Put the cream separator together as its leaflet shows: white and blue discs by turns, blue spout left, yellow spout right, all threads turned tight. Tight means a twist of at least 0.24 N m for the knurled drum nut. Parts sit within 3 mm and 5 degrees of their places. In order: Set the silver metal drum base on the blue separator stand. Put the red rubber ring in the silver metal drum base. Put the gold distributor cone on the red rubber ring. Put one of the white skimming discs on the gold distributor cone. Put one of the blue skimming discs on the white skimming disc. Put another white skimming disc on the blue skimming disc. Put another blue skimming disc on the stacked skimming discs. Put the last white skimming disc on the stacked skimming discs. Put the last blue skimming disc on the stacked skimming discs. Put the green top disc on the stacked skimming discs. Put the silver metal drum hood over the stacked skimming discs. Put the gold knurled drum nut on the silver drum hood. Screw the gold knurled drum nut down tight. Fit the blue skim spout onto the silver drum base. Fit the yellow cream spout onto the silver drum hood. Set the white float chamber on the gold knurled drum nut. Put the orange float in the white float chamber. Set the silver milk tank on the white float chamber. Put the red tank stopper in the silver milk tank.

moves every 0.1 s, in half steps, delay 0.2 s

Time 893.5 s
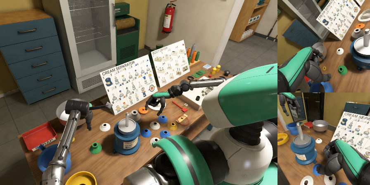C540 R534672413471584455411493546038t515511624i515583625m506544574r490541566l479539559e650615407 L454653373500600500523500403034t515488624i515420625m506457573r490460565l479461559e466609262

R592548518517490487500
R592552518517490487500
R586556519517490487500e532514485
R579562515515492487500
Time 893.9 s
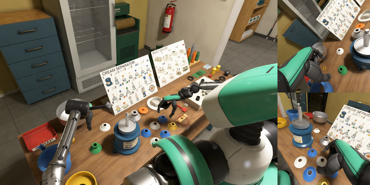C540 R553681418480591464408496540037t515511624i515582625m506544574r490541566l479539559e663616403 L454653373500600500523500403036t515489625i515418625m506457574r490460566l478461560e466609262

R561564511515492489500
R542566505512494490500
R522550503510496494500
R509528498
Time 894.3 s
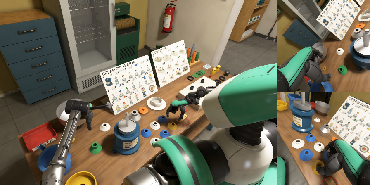C540 R568694422489596473406499534037t515511624i515582625m506544574r490541566l479539559e671618398 L454653373500600500523500403036t515489625i515418625m506457574r490460566l478461560e466609262

hold
R501500496
hold
hold
hold
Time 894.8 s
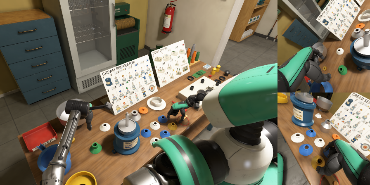C540 R569699422492597476406500533037t515511624i515582625m506544574r490541566l479539559e671620398 L454653373500600500523500403036t515489625i515418625m506457574r490460566l478461560e466609262

R500524498t500506500i500494500
R500548500t500511500i500489500
R500558498t500511500i500488500e468530513
R500548498t500510500i500488500e473522512
R500534498t500509500i500495500
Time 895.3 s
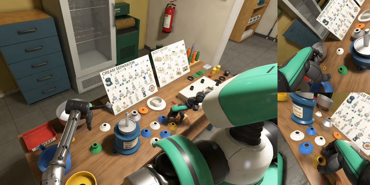C540 R569704423492597475406500533026t515518624i515574625m506544574r490541566l479539559e670622399 L454653373500600500523500403036t515489625i515418625m506457574r490460566l478461560e466609262

R501522496t500502500i500495500
R501512494i500497500
Rt500504499i501493499m500500498r500500498l500500499
R501508494t500505499m500500497r500500497l500500497
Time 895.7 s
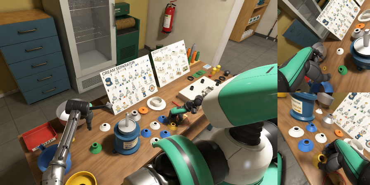C540 R569710423491597476406500533017t515524625i515568626m507544574r490541566l479539559e668624400 L454652373500600500523500403036t515489625i515418625m506457574r490460566l478461560e466609262

R503506495i501494498m500500497
R503504495m500500497r500500497l500500497
R503502495
R501500494m500500497r500500497l500501498
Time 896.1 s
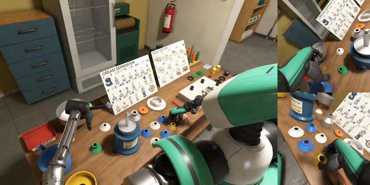C540 R569710423491597476406500533017t515523624i515566625m507544571r490540563l479539557e668624400 L454653373500600500523500403036t515489625i515418625m506457574r490460566l478461560e466609262

R501498494
R501498494t500506499i500496499m500500497r500501498l500501499
R503496495l500501499
R501494496
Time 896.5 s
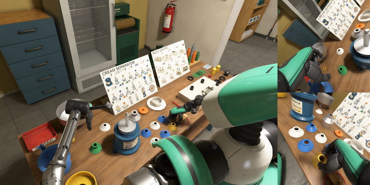C540 R569709423492597476406500533016t515524624i515566625m507544568r490540560l478540554e668624400 L454653373500600500523500403036t515489625i515418625m506457574r490460566l478461560e466609262

R501492496t500504500
R501490496t500503500m500500501
R501486496r499500501l501499501
R497470495i501496500
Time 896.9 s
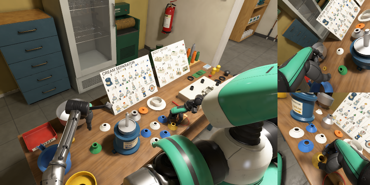C540 R569708423492597476406500533015t515525624i515566625m507544566r490541559l478541554e668624400 L454653373500600500523500403036t515489625i515418625m506457574r490460566l478461560e466609262

R490452492t501504499
R477434485
R464426478e474472515
R449418472e463466520
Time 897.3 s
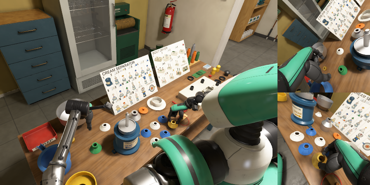C540 R568701422492597476406500533015t515525624i515566625m507544567r490541560l479540555e669622399 L454653373500600500523500403036t515489625i515418625m506457574r490460566l478461560e466609262

R438416468e454466523
R432420464e443468524
R430420464e438468523
R429424462e436466521
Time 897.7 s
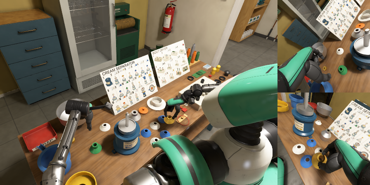C540 R557685417492597476406500533015t515525624i516566625m507544567r490541560l479540555e666614402 L454653373500600500523500403036t515489625i515418625m506457574r490460566l478461560e466609262

R427424461
R425426461
R423428460
R421430460e420472509
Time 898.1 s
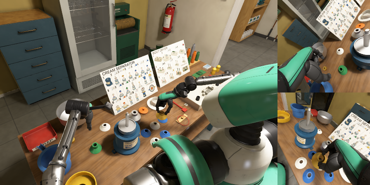C540 R542669411492597476406500533015t515525624i516566625m507544567r490541560l479540555e655606405 L454653373500600500523500403036t515489625i515418625m506457574r490460566l478461560e466609262

R421432460e417470504
R421434458e416474500
R419436457e415478495
R417440457e412480491
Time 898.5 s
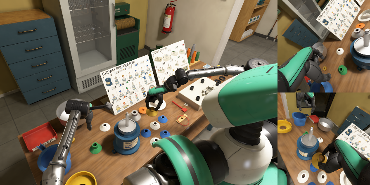C540 R526655404492597476406500533015t515525624i516566625m507544567r490541560l479540555e641598406 L454653373500600500523500403036t515489625i515418625m506457574r490460566l478461560e466609262

R415444457e407486485
R413452456e406492481
R415464457500500502500e406502479
R436498465e424512483
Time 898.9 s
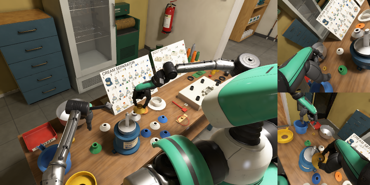C540 R509643396492597476406500533015t515525624i516566625m507544567r490541560l479540555e624592404 L454653373500600500523500403036t515489625i515418625m506457574r490460566l478461560e466609262

R460528477
R484532490
R497514495
R502502498
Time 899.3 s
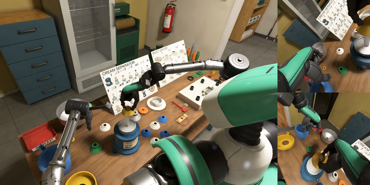C540 R497643390492597475406501533015t515525624i516566625m507544567r490541560l479540555e611590400 L454653373500600500523500403036t515489625i515418625m506457574r490460566l478461560e466609262

hold
hold
R523482507
R545470518
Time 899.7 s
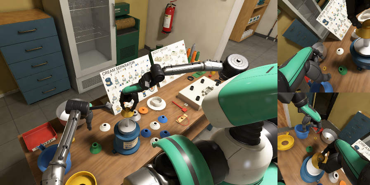C540 R497644390491597475406500533015t515525624i516566625m507544567r490541560l479540555e610591400 L454653373500600500523500403036t515489625i515418625m506457574r490460566l478461560e466609262

R575488531
R592526537e578522528
R599552543
R595560542
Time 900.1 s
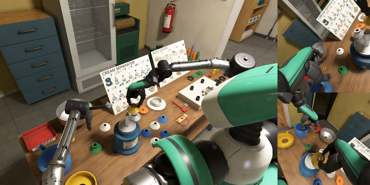C540 R507641394491597476406499533015t515525624i516566625m507544567r490541560l479540555e618590402 L454653373500600500523500403036t515489625i515418625m506457574r490460566l478461560e466609262

R592566539
R590570538e572548510
R588572536e571544503
R588574536e564548500
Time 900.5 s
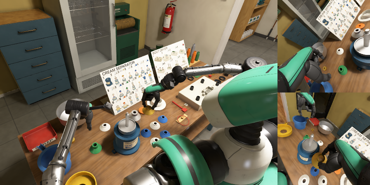C540 R526653403491596475406499533015t515525624i516566625m507544567r490541560l479540555e637596406 L454653373500600500523500403036t515489625i515418625m506457574r490460566l478461560e466609262

R586576536e560552497
R584578535e559552493
R582580535e549550490
R579582534e541548489
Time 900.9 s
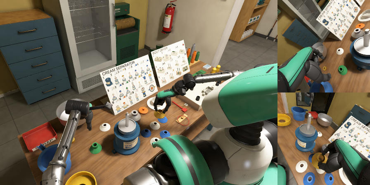C540 R543668411491597475406500533015t515525624i516566625m507544567r490541560l479540555e653604405 L454653373500600500523500403036t515489625i515418625m506457574r490460566l478461560e466609262

R577586533
R573588531
R568588527
R556586523
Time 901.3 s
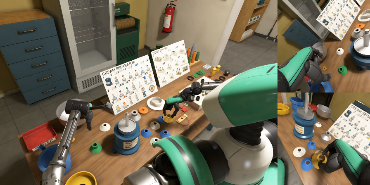C540 R559685418491596475406500533014t515525624i516566625m507544567r490541560l479540555e664612402 L454653373500600500523500403036t515489625i515418625m506457574r490460566l478461560e466609262

R540576515
R523566505e484530507
R510552500
R502542498
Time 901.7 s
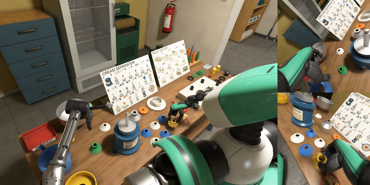C540 R569701423491596475406500533014t515525624i516565625m507544567r490541560l479540555e670621399 L454653373500600500523500403036t515489625i515418625m506457574r490460566l478461560e466609262

R501526496
R501514496
hold
hold
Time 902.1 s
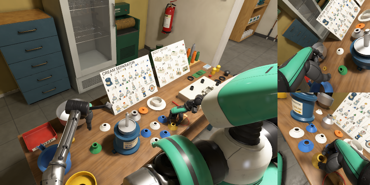C540 R569709423491596475406500533014t515525624i516565625m507544567r490541560l479540555e668624400 L454653373500600500523500403036t515489625i515418625m506457574r490460566l478461560e466609262

R499500496
hold
hold
Rt500502500i500498500
Rt500501500i500500501
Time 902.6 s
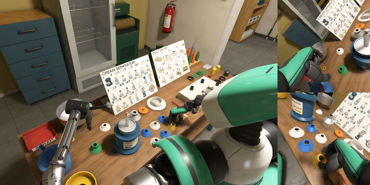C540 R569709423491596475406500533015t515525624i516565625m507544567r490541560l479540555e668624400 L454653373500600500523500403036t515489625i515418625m506457574r490460566l478461560e466609262

Rt500499500i500501500
Rt500498500i500502500
Rt500497500i500502499
Rt500497500i500503500
Rt500493500i500509500m500500502r500500502l500500502
Rt500496500m500500505r500499503
Rm499500505r500499504
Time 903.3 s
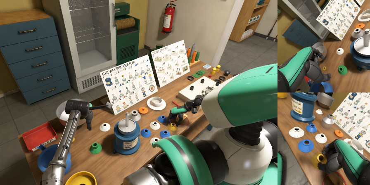C540 R569709423491596475406500533019t515522624i516568626m507544567r490541560l479540555e668624400 L454653373500600500523500403036t515489625i515418625m506457574r490460566l478461560e466609262

Rm499500504l500500502
Rr500500502
Rm500500502r500500502l500500502
hold
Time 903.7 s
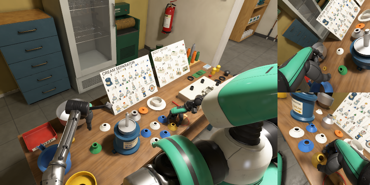C540 R569709423491596475406500533027t515518624i515576626m506544573r490540564l478540557e668624400 L454653373500600500523500403036t515489625i515418625m506457574r490460566l478461560e466609262

hold
Rl501499501
R501498496
R501488496
R501472496
R507460504502502500500
R516458518502504498500
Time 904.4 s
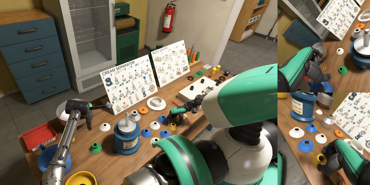C540 R569708423491596475406500533027t515518624i516577626m506543574r490540566l479539560e668624400 L454653373500600500523500403036t515489625i515418625m506457574r490460566l478461560e466609262

R531464538505506497500
R543472555505508497500e505494497
R548488560504510499500e502498498
R542506552504508499500
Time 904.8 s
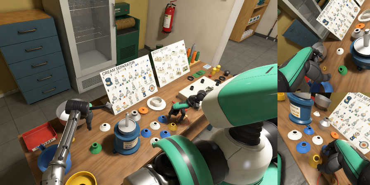C540 R572700427492597477406500535027t515518624i516577626m506544574r490540566l479539560e672621398 L454653373500600500523500403036t515489625i515418625m506457574r490460566l478461560e466609262

R530518533504506499500
hold
R504504501
hold
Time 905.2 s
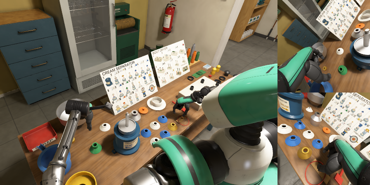C540 R580700438491598480408500540027t515518624i516577626m506544574r490540566l479539560e675620396 L454653373500600500523500403036t515489625i515418625m506457574r490460566l478461560e466609262

hold
R500506498t500506500i499493500
R500512498t500511500i500488500
R500516498t500512500i500487500
R498516498t500510500i500493499
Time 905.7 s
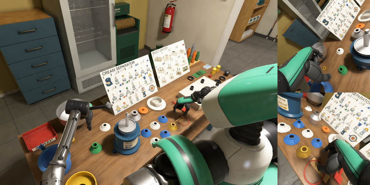C540 R581701438491598481409500541025t515519624i515575626m506543574r490540566l479539560e675621396 L454653373500600500523500403036t515489625i515418625m506457574r490460566l478461560e466609262

R498516498t500504500i500495500
R500514500t500499500i500498500
R500514498t500503499i501493499m500500499r500500499l500500499
R501512496t500502500i500499500m501500500r501500500l500501500
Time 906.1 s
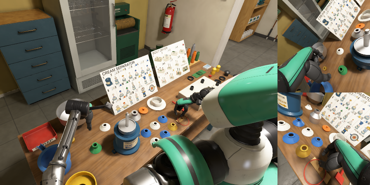C540 R580704439491598481409500540007t515531624i515563626m506544574r490540566l479539560e674622397 L454653373500600500523500403036t515489625i515418625m506457574r490460566l478461560e466609262

R501512496m501500500r500501500l500500501
R503512497m500500501r500500501l500500501
R501514496i500501500m499500500
R501516496
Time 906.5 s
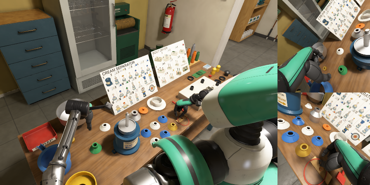C540 R580706439491598481409500541004t515533624i516560626m507544574r490540566l479539560e673623397 L454653373500600500523500403036t515489625i515418625m506457574r490460566l478461560e466609262

R500514498r500500499
R501514496
R501510496
R501508496
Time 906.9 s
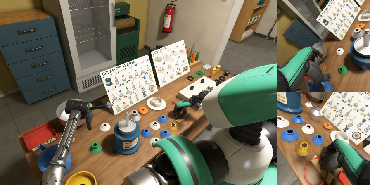C540 R580709439491598481409500540004t515533624i516561626m506544574r490540567l479539560e672625397 L454653373500600500523500403036t515489625i515418625m506457574r490460566l478461560e466609262

hold
R501508496
Rt499500500
hold
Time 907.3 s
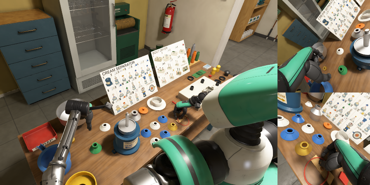C540 R580710439491598481409499541005t516532625i516561626m506544574r490540566l479539560e672625397 L454653373500600500523500403036t515489625i515418625m506457574r490460566l478461560e466609262

hold
R503504495t499505500i500495500
R503500495
Rt500506500i501494500
Rt500506500i501494500
Rt500506500i501495500
Rt500502499i500497499
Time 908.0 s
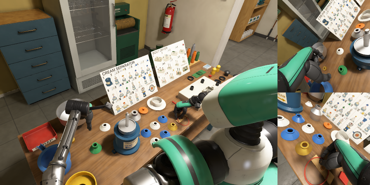C540 R580710439491598481409500540000t515536625i516556626m506543574r490540566l479539560e672625397 L454653373500600500523500403036t515489625i515418625m506457574r490460566l478461560e466609262

Rt501505498i501494498m500500498r500500499l500500498
Ri501496498m500500497r500500497
Ri500498499m500500497l501500497
R503500497500500498500m500500497r500500497
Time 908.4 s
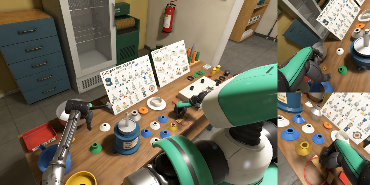C540 R580710439491598481409500541000t515537625i517552626m506544574r490540566l478539560e672625397 L454653373500600500523500403036t515489625i515418625m506457574r490460566l478461560e466609262

R500500500497500495500i500499499m500500497r500501498l501501498
R497498503493500494500
R493498511490500492500
R493500515488500489500
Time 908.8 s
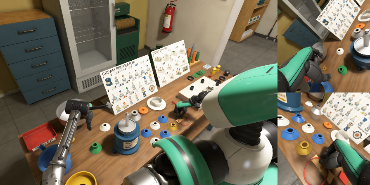C540 R581710439493598480409501540000t515537625i517551625m506544570r490540562l479540556e671625398 L454653373500600500523500403036t515489625i515418625m506457574r490460566l478461560e466609262

R489500520487500487500
R489502520487500487500
R490504516490500490500
R493506511e456510515
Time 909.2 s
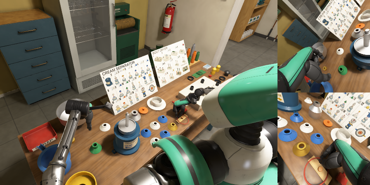C540 R579710442499596472409511540000t515537625i517551625m506544569r490541562l479540556e665625401 L454653373500600500523500403036t515489625i515418625m506457574r490460566l478461560e466609262

R497508505e467510509
R502508502e474512507
Re478512505
R501502496
